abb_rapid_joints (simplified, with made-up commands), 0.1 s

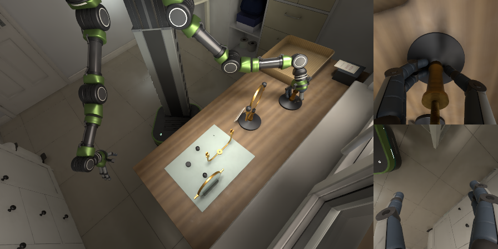R joints -1 51 24 0 -115 1, 646 -212 -9, 0 0 -100, 100 0 0, 126, tips 0 -75 146, 12 74 147, -12 74 147. L joints 88 35 62 34 -76 121, 166 845 40, 0 -1 -100, 86 51 -1, 31, tips 0 25 146, 12 -23 146, -12 -23 146. Torso joints 566. Base. Camera 948 405 946, -53 -17 -83, -11 98 -13
T_ROB_R: MoveAbsJ [-0.6,51.0,23.7,0.5,-114.7,0.7], v10, fine, tool0;
T_ROB_R: g_MoveTo 126.1;
T_ROB_R: Set_thumb [0.0,-74.8,145.6];
T_ROB_R: Set_index [11.5,73.6,146.7];
T_ROB_R: Set_middle [-11.5,73.6,146.7];
T_ROB_L: MoveAbsJ [87.6,34.7,62.3,33.8,-75.7,120.6], v10, fine, tool0;
T_ROB_L: g_MoveTo 30.6;
T_ROB_L: Set_thumb [0.0,24.8,145.8];
T_ROB_L: Set_index [11.5,-23.1,146.1];
T_ROB_L: Set_middle [-11.5,-22.7,146.0];
Set_torso [566.0];
Set_base [0.0,0.0,0.0];

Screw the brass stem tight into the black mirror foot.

T_ROB_L: MoveAbsJ [84.9,30.0,70.0,16.2,-63.2,155.5], v800, fine, tool0;
T_ROB_L: g_MoveTo 28.4;
T_ROB_L: Set_thumb [0.0,22.7,145.8];
T_ROB_L: Set_index [11.5,-22.5,146.1];
T_ROB_L: Set_middle [-11.5,-21.2,147.0];
